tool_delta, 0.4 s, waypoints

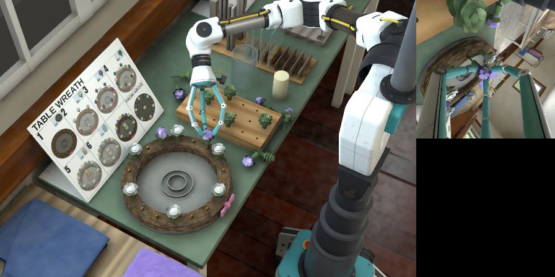R -10 1332 1073, 8 52 -85, 13 -85 -51, 33, tips 0 -28 198, 18 10 199, -17 11 198. Base. Camera 2229, 0 78 62, 100 1 0

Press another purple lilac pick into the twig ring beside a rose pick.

R500490506500500500486t500532489i463475481m535477482
